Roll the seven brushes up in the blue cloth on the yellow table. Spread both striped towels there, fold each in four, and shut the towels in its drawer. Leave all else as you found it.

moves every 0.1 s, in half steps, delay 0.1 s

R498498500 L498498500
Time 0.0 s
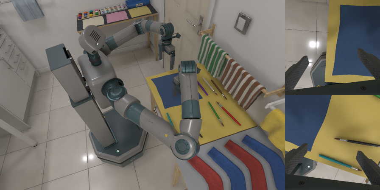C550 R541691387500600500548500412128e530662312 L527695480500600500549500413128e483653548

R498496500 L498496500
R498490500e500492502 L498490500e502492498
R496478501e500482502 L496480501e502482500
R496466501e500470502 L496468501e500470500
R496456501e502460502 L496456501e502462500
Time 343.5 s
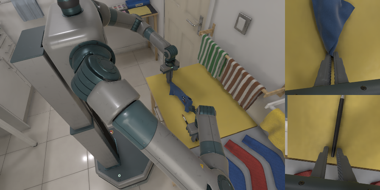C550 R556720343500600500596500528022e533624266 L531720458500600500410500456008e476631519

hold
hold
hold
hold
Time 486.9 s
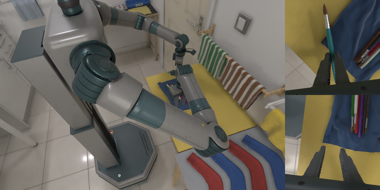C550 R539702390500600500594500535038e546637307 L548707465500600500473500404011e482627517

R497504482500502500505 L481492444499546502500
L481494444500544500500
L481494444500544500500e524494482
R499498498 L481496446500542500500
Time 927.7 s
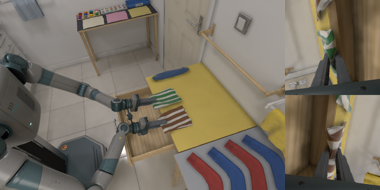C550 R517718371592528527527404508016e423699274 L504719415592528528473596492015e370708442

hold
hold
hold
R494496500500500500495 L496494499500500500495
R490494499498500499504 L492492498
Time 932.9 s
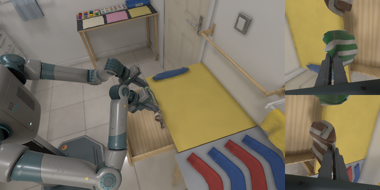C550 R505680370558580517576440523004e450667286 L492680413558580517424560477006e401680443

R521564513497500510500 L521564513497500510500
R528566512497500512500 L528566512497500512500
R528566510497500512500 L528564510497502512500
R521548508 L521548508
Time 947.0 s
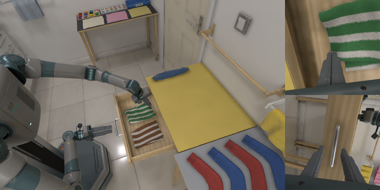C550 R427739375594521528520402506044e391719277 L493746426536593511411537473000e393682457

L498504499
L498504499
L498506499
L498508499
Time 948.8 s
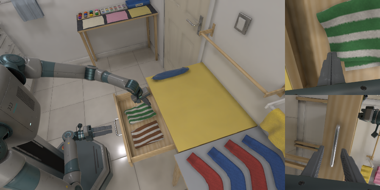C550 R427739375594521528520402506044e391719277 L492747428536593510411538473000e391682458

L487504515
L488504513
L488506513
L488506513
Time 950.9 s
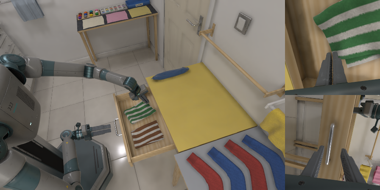C550 R426733375594521528521402506044e391719276 L488744432535593510411537473011e388681463

R506450493512514514500e478510517 L496486499486502519508
R514448496518518518500e463516520 L494486498485502523500
R520446496519520520500e448522526 L494484498482502524507
R530446498521522521500e444522535 L492484498482502526500
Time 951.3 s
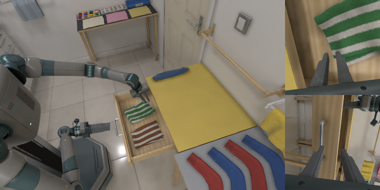C550 R427727374594526524527404499044e389720278 L488743433528596504408528472019e391679463

R538448499521522521503e447522545 L492484500482502526507
R546452501523524521500e463516554 L492484500482502524500
R552458501522524523496e467514563 L492486500485502523504
R557462504524526526500e467512576 L494486500486502519500
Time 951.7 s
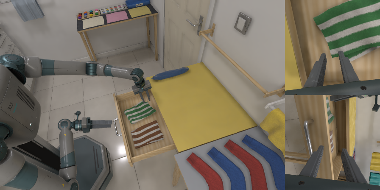C550 R432719374592535516537409485047e381723284 L487741433514599494405512471033e396675460

R563466506524526526500e464510585 L496488501489502517500
R567470507526526526500e482504590
R569474508526526526500e486500596
R572480509526528526500e501494596
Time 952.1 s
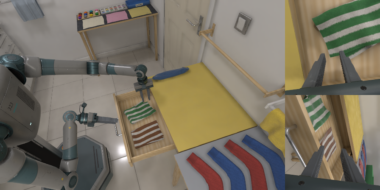C550 R442713375588546509547418468043e376725296 L486739433504599487404501472037e400671458

R572486511526528526503e498488604
R574490511526528526500e510482601
R573494513527528529496e524478595
R573498513527528529500e558470573
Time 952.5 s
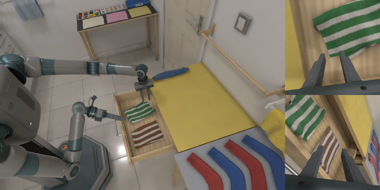C550 R455711377580560503552432448046e376723315 L486739433503599487404500472037e400670457

R573500513527526529497e574466560
R573502513526526526500e583464545
R571506515526526526500e580462540
R569508514524526526500e570462539
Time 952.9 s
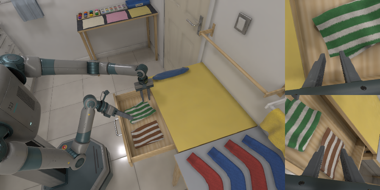C550 R465711379571570501553447434042e384719323 L486739433503599487404500472037e400671457

R566510515524526526500e566462536
R563514514524524526500e556462535
R561516514524524524500e556464529
R556518515522522523500e548466529
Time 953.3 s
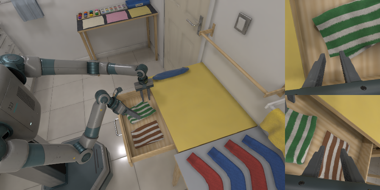C550 R476713382561579501549463421042e395713329 L486739433504599487404500472037e400671457

R554518514523522521500
R550520515521520521500
R547520512519520520500
R544520513518518518500
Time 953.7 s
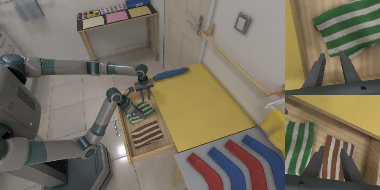C550 R485717385551586504542479412042e401708333 L486739433503599487404500472037e400671458

R540520512516516517500
R536520511516516515500
R530520511514514515503e529476509
R527518508513514512500e529478502
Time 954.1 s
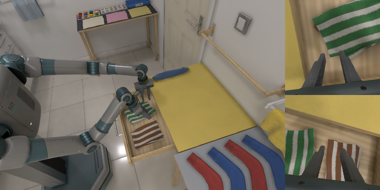C550 R492720387542590507535491407042e405703338 L486739433503599487404500472037e400671458

R523518507511512512496e527482502
hold
R508506502
R502500501
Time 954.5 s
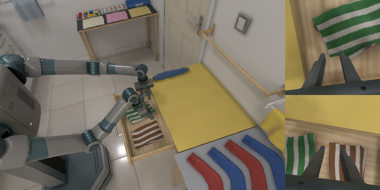C550 R496723388537593510529499404041e409701339 L486739433503599487404500472037e400671458

hold
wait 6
R499498496
hold
hold
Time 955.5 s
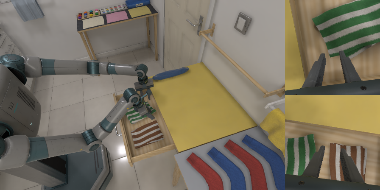C550 R496724389536593511529500404041e409700339 L486739433503599487404500472037e400671458

hold
hold
L499512498
L499526496500500500505
L498540493
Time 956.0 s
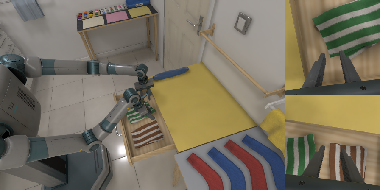C550 R496724388536593511529500404041e409701339 L486740433503599487404500472037e400671457

L498540493499498498497
L497530495
L499516496
L501504498500500500500
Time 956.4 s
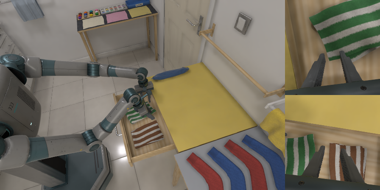C550 R496724388536593511529500404041e409701339 L486746432504599486404500471039e399673456

hold
hold
hold
hold
hold
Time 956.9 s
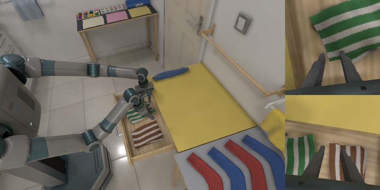C550 R496724388536593511529500404041e409701339 L486746432504599486404500471039e400673455

hold
L499502498
L499504498
L498506499
L498506499
L498506499
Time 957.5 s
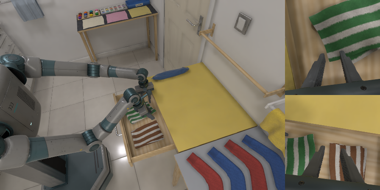C550 R496724388536593511529500404041e409701339 L486747432504599486404500471039e400673455

L498506499
L498506499
L498506499501500498495
L498504499
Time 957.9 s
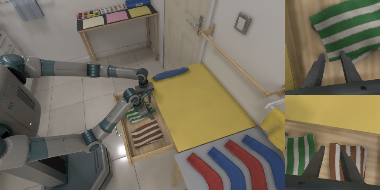C550 R496724388536593511529500404041e409700339 L486747432503599486404499471039e400673454

hold
hold
L498504499500500500495
hold
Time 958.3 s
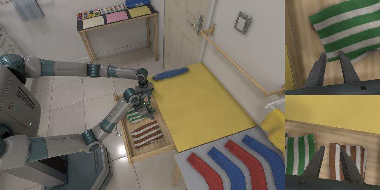C550 R496724388536593511529500404041e409700339 L486747432504599486404500471029e400674454

L498504499500500500494
hold
L498502499
hold
L498504499501500498495
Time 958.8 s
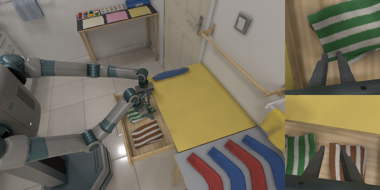C550 R496724388536593511529500404041e409700339 L486747432503599486404499471024e400673454

hold
hold
hold
L498504499502500501495
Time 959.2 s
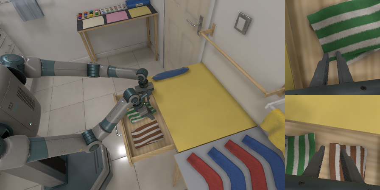C550 R496723388536593511529500404041e409700339 L486747432504599486404500471019e400674454

hold
hold
hold
L498502499501500498495
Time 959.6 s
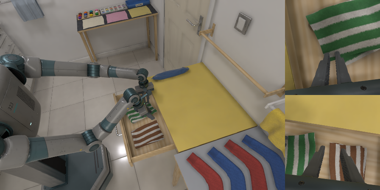C550 R496724388536593511529500404041e409700339 L486747432503599487404499471015e400673454

hold
L498504499
hold
L498504499500500500497
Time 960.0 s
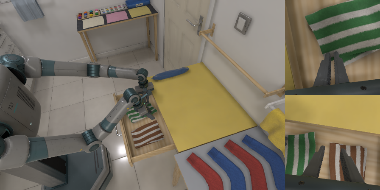C550 R496724388536593511529500404041e409700339 L486747432504599487404500471009e400674454

hold
L498504499500500500505
hold
L496504499500500500495
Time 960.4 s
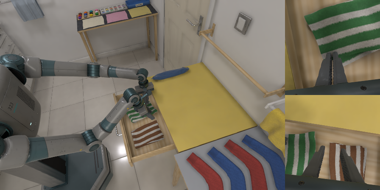C550 R496724388536593511529500404041e409700339 L487747432504599486404500471005e400673454

hold
hold
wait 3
L498488499
L496480499500500500514
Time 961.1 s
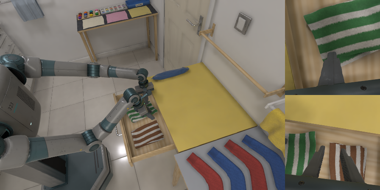C550 R496724388536593511529500404041e409700339 L487747432504599486404500471000e400673454

L496476499502500501510
L496480499504500499526
L495486496506500500500
L495490494508500500510
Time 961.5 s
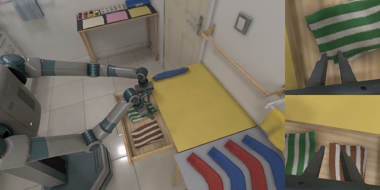C550 R496724388536593511529500404041e409701339 L486745432504599488404500471026e400673455

L493492494
L495494494506500502500
L495500496
L497508497
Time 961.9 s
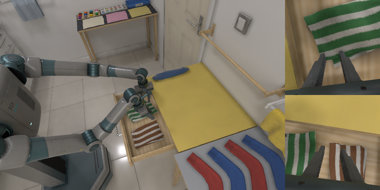C550 R496724388536593511529500404041e409701339 L486744431503600491404500471037e400673455

L498514499
L498516499
L498512499
hold
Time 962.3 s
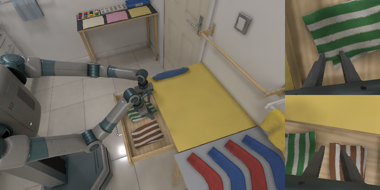C550 R496724388536593511529500404041e409701339 L486746431503600491404500471037e400673454

hold
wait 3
L499502498
L498504499
L499506498
